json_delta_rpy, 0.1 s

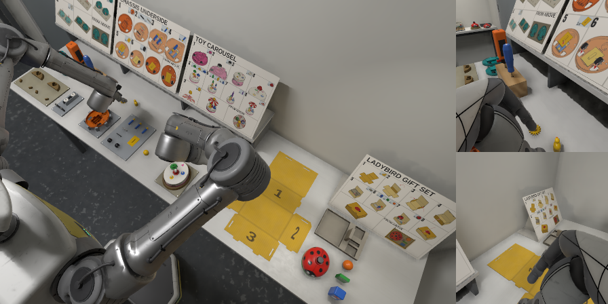R 596 -175 1120, 48 13 -87, 30 -95 2, 12, tips 15 30 134, 16 71 136, 7 47 80, -11 44 71. L 644 422 953, 50 -11 -86, -19 -98 1, 15, tips 15 -29 134, 17 -72 136, 7 -47 80, -11 -44 71. Base. Camera 201 -449 2015, 41 24 -88, 57 -82 4

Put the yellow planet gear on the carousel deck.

{"right": {"position": {"x": 0.9, "y": -5.0, "z": 5.1}, "grip": 0.11}, "left": {"position": {"x": 3.3, "y": 17.1, "z": -15.1}, "rotation": {"roll": 0.2, "pitch": 0.5, "yaw": 1.2}}}
